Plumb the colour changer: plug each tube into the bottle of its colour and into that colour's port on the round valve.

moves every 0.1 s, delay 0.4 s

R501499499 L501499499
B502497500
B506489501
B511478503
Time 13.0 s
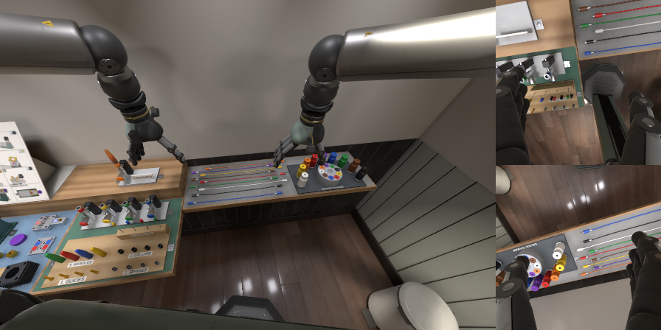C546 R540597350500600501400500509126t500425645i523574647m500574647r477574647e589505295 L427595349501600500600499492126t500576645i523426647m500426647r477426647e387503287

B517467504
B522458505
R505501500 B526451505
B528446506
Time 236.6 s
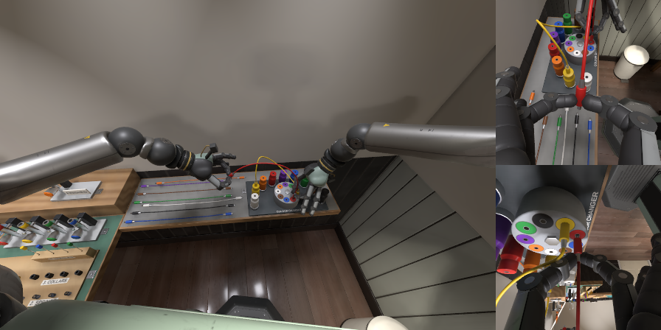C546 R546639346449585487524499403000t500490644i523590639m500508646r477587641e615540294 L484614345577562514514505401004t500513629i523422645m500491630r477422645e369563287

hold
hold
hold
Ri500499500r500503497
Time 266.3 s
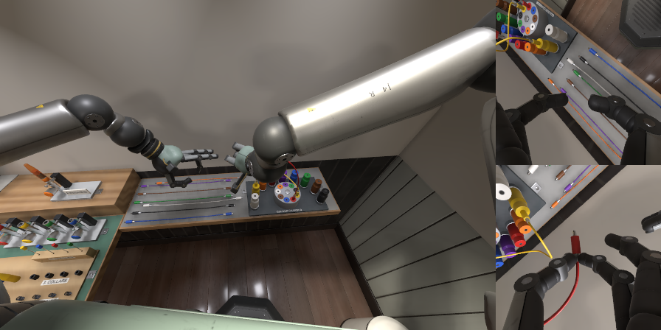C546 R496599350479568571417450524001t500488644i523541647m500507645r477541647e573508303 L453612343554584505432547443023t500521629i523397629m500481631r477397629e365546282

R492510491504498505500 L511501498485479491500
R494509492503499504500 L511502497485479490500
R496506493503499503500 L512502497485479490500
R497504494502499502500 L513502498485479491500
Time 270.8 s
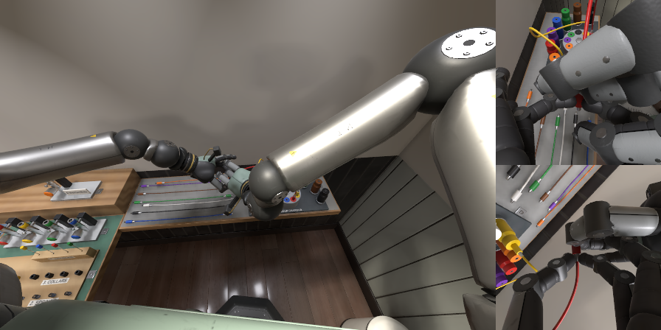C546 R487608343466554577425435512002t500487643i523541647m500507644r477541647e566519309 L485617345575564514514505401004t500513627i523412640m500491630r477412640e370556290

Rm500505502
hold
hold
hold
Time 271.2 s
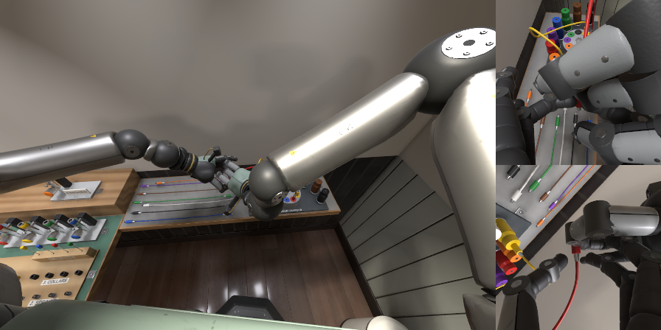C546 R487608343466554577425435512024t500477643i523541647m500518645r477541647e566519309 L485617345575564514514505401004t500513628i523420644m500491630r477420644e370556290

R501499499497498500500
R501499499495496500500
R502498499492494500500e531498494
R502499499490492500500
R502498500488491500500
R501498500487491500500
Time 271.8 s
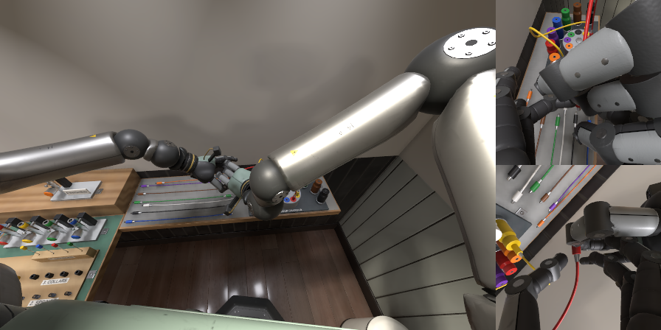C546 R487609343466554577425435512027t500477645i523541647m500521646r477541647e568519309 L485617345575564514514505401004t500513628i523422645m500491630r477422645e370556290

R501498500488491500500e523501493
R501499500490492500500
R501498500493494500500
R501499499495496501500
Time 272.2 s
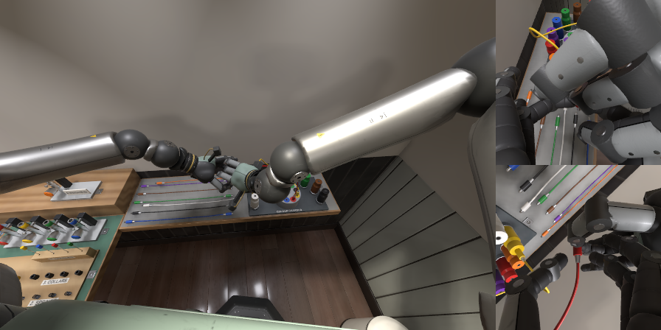C546 R487609343458566563423438513027t500477645i523541647m500521646r477541647e581518306 L485617345575564514514505401004t500513628i523422645m500491630r477422645e370556290

hold
R501499499499499500500
hold
hold
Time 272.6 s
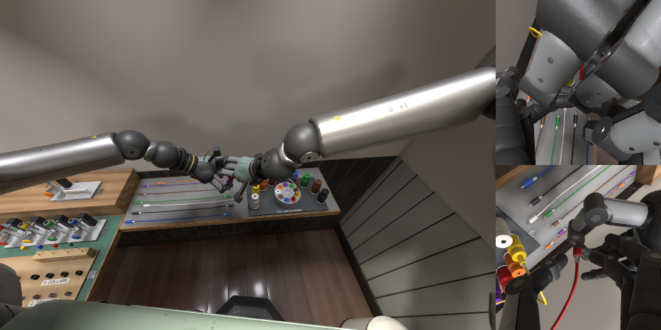C546 R487609343452574547421440513027t500477645i523541647m500521646r477541647e589519303 L485618345575564514514505401004t500513628i523422645m500491630r477422645e370556290

R501500499
R501501500500500499500
hold
hold
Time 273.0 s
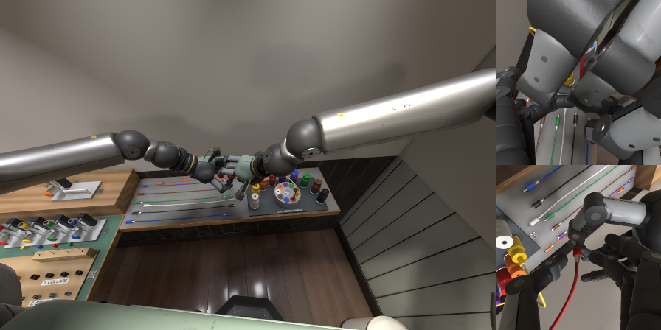C546 R487609343451575544421440513027t500477645i523541647m500521646r477541647e590519303 L485617345575564514514505401004t500513628i523422645m500491630r477422645e370556290

hold
Rt500510501m500495501
R501499499
Rt500511500m500494501
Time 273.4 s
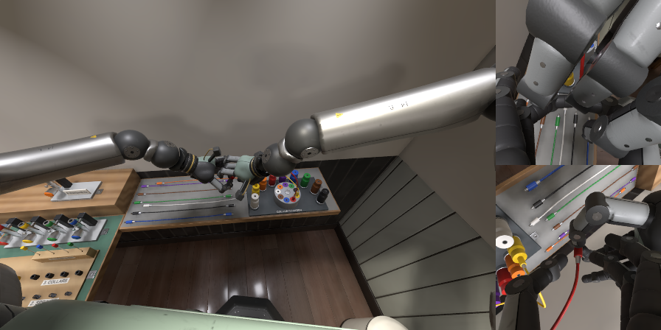C546 R487609343452576544420441513027t500477645i523541647m500521646r477541647e589519303 L485617345575564514514505401004t500513628i523422645m500491630r477422645e370556290

Rt500508499m500492499
Rm500492499
Rt500506499m500491498
Rt500507499m500492499
Rt500509498m500491498
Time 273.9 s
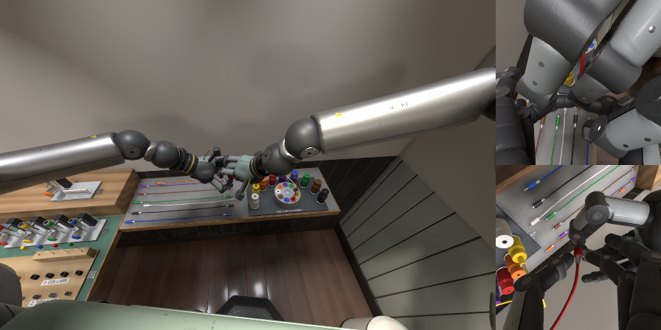C546 R487609344452576544420441513014t500485646i523541647m500517647r477541647e589519303 L485617345575564514514505401004t500513628i523422645m500491630r477422645e370556290

Rt500510497m500490497
Rt500510496m500488495
Rt500510495
Rt500510494
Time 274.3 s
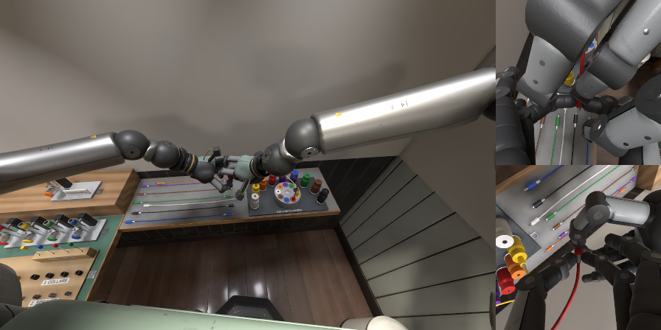C546 R487609344452576544420441513004t500489646i523541647m500511647r477541647e589519303 L485617345575564514514505401004t500513628i523422645m500491630r477422645e370556290

Rt500510493m500488495
hold
hold
hold
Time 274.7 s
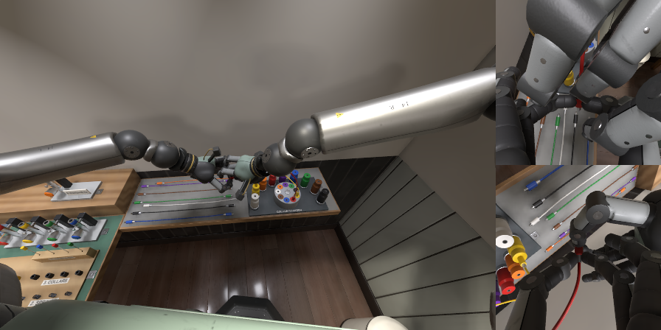C546 R488609344452576544420441513003t500491645i523541647m500511647r477541647e589519303 L485617345575564514514505401004t500513628i523422645m500491630r477422645e370556290

hold
hold
hold
hold
Lt500492496m500515491
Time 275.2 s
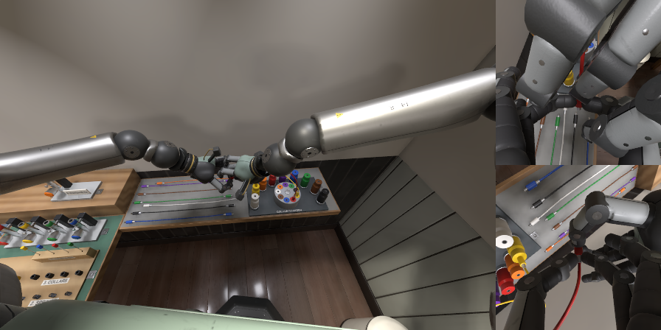C546 R487609344451576544420441513002t500491644i523541647m500511647r477541647e589519303 L485617345576564514514505401004t500513628i523422645m500491630r477422645e370556290

Lt500500499m500501500
Lt500501500m500501500
Lm500500499
Lt500501500m500500499
Lm500500499
Lt500505500i500498499m500496499r500498499
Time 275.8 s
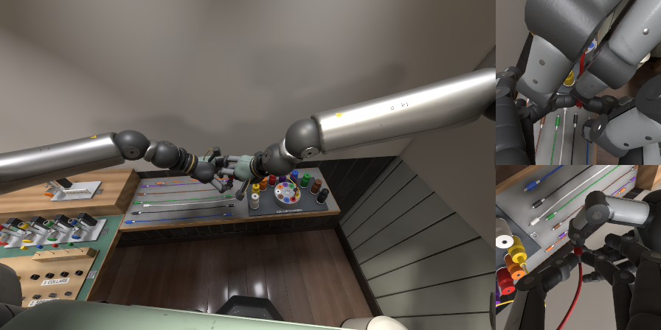C546 R487609344451576544420441513002t500491643i523541647m500511647r477541647e589519303 L485617345576564514514505401006t500514628i523422645m500490631r477422645e370556290

Lt500510501i500487493m500490499r500487493
Lt500510500i500486492m500490499r500484490
Lt500505500i500486492m500494500r500483489
Lt500501500i500489492m500498501r500488491
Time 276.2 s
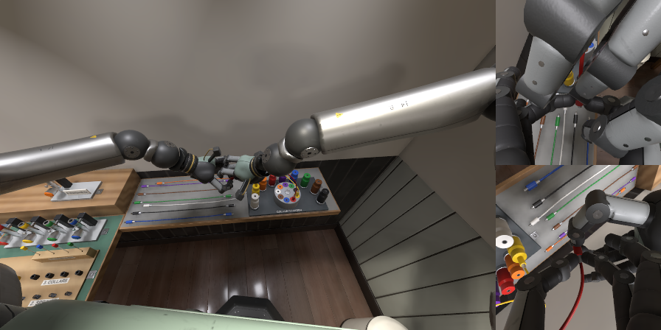C546 R487609344451576544420441513002t500492643i523541647m500511647r477541647e589519303 L485617345575564514514505401009t500515628i523422645m500489631r477422645e370556290

Lt500499501i500490492r500491493
Li500493494
Li500495496
L496499498t500499500
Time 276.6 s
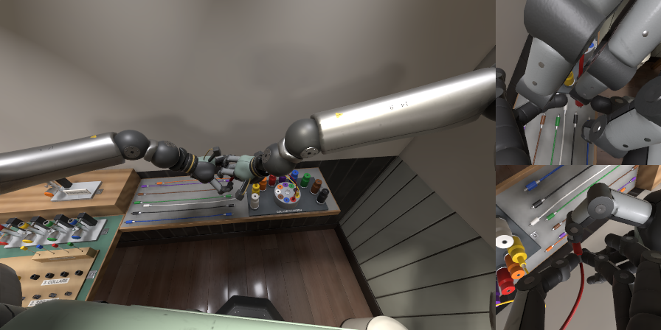C546 R487609344452576544420441513002t500492643i523541647m500511647r477541647e589519303 L485617345575564514514505401026t500524628i523407637m500480630r477405635e370556290

L487498498502502501500r500499499
R503496499 L478496497504504503500
R507491499 L471495496506506505500
R513487503500501498500 L468497497510510508500
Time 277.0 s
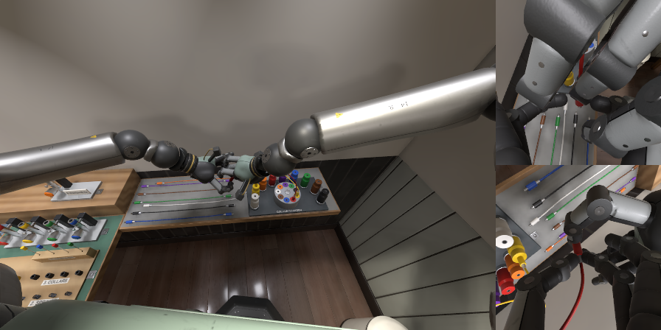C546 R487609344452576544420441513002t500492643i523541647m500511647r477541647e589519303 L485617344575564514514505401026t500523629i523398630m500480631r477398630e370556290

R519486508500503495500 L471499498514515511500
R524488514500505490500e493480492 L475501500517520515500
R528491520500506485500e482476494 L481502503519526518500e507486511
R529492523500508482500e474477497 L488502505520530519500e513483521
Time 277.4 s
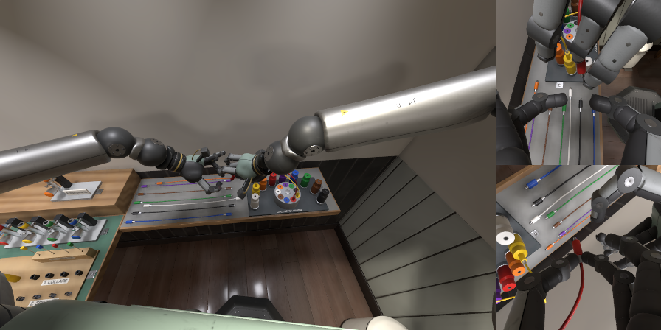C546 R489607344452576544420441513002t500492643i523541647m500511647r477541647e591519302 L474616344573567513506513401025t500522629i523397629m500480631r477398629e366554284

R529492523500509482500e471480499 L497502505519531519500
R529492523500508482500e469484500 L503504505518533519500
R529492523500508482500e467487501 L507504506516535520500
R529493523500509482500e465491503 L508505506515537520500
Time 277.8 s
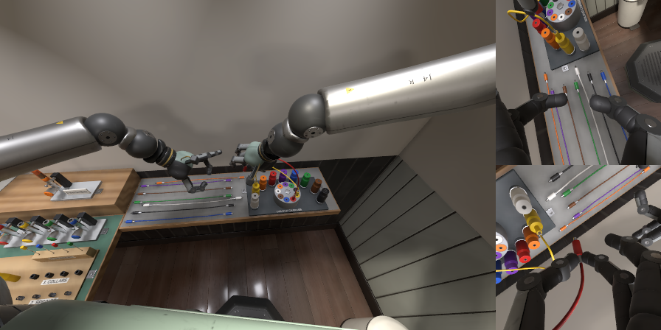C546 R498603350465581547414453519001t500492643i523541647m500511647r477541647e589510299 L464617344562577511475534409025t500522629i523397629m500480631r477398629e366550283

R529493523500509482500e464495504 L509507506513539519500
R527499521500508483500e464501506 L509508506511540518500
R524508519500507484500e466508509 L509508505509541515500
R518520513500505489500e473516512 L510510504507541512500
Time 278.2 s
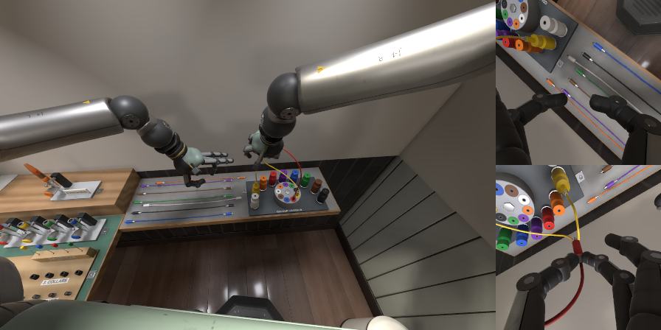C546 R513599362498587549407480532001t500492643i523541647m500511647r477541647e576503298 L464619347540591507421538452025t500522629i523397629m500480631r477398629e375543295

R510529506501502494500e483520513 L511512504506543511500
R505533501 L513515505505545510500
R502533499e498527515 L515517505504546510500
R501530499500500500500e501529515 L515519503502542510500
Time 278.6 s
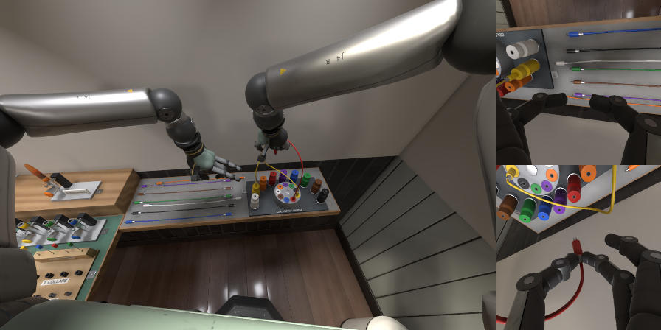C546 R524601371525585547409503542001t500492643i523541647m500511647r477541647e562503300 L467624350520598503403520514025t500522629i523397629m500480631r477398629e390535307

R501525499 L513519502501536508500
R500520498 L510521501500530505500
R499515497e500516507 L507523500500525502500
R500509498e502513505 L504525499501520500500
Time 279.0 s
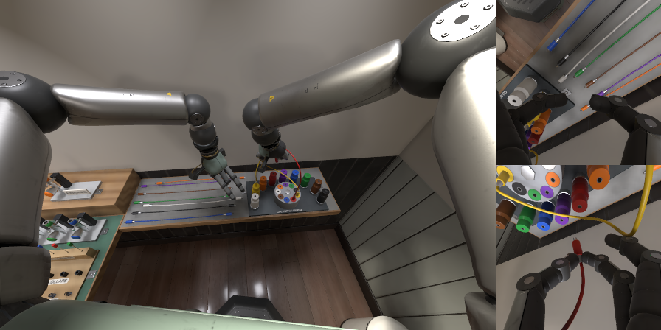C546 R526616372528584547410506543001t500492643i523541647m500511647r477541647e558512306 L472631352507600501431504573025t500522629i523397629m500480631r477398629e405532316

Re502508503 L504526499501516500500
L504525499500513500500
L504518500500509500500
L502510499500505500500
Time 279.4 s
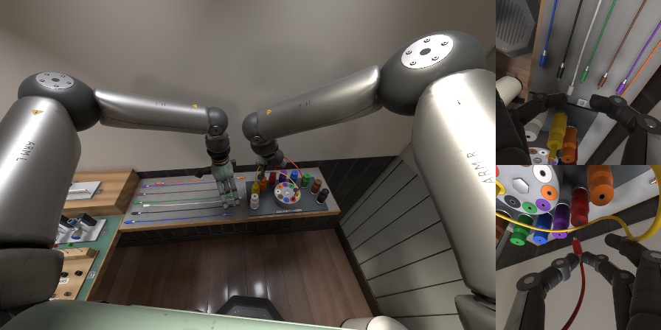C546 R526624372528584547410506543001t500492643i523541647m500511647r477541647e557520309 L476641353500600500468501595025t500522629i523397629m500480631r477398629e417534320

L501503499
hold
L500499498
hold
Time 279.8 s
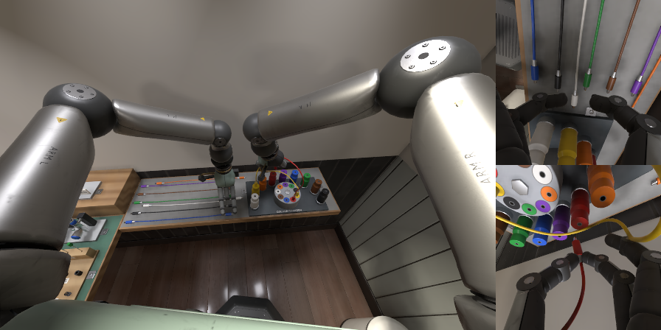C546 R526625372528584547410506543001t500492643i523541647m500511647r477541647e558521310 L477651353500600500485501599025t500522629i523397629m500480631r477398629e421539322

R501503498501500507500e520508502
R503509498504500519500e555516501 Le505498500
R505511498504500521500e558517498
R505509498503500512500
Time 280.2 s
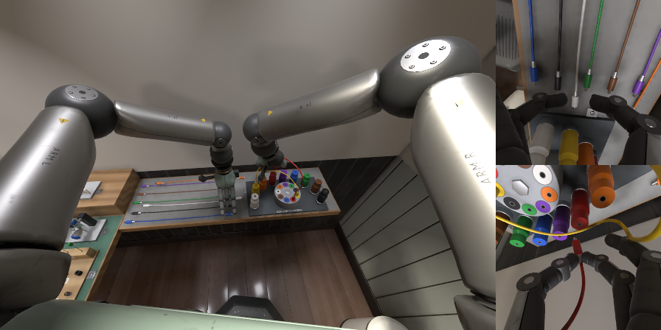C546 R526625372528584547410506543001t500492643i523541647m500511647r477541647e558521310 L477652353500600500486500599025t500522629i523397629m500480631r477398629e421540322

R501507498
R497505498500500500500
R497503499
R500503499
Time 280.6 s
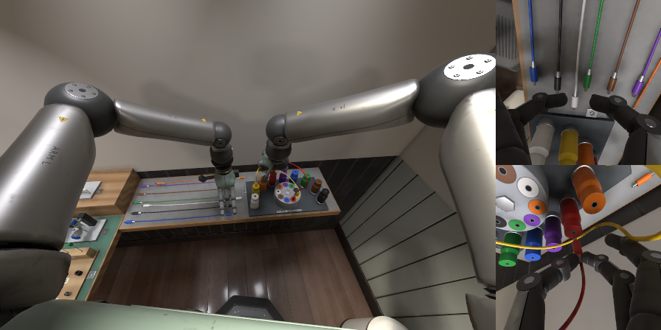C546 R526629372509586550411484543001t500492643i523541647m500511647r477541647e574525309 L477652353500600500486500599025t500522629i523397629m500480631r477398629e421539322

R501503498
R502504498
R501504499
Rt500496504
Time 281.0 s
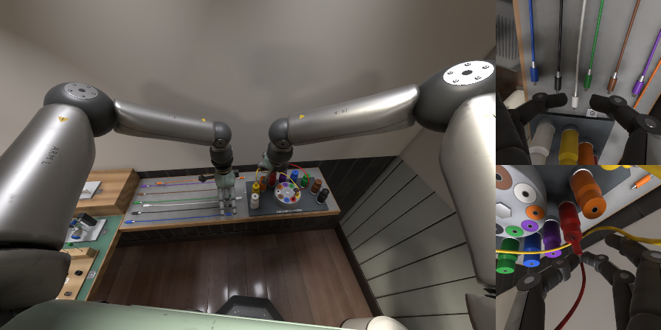C546 R526631372509586551411483543001t500492642i523541647m500511648r477541647e577527310 L477651353500600500486500599025t500522629i523397629m500480631r477398629e422539322

Rt500496504
Rt500498504
Rt500499504m500490496
Rt500499503m500492496
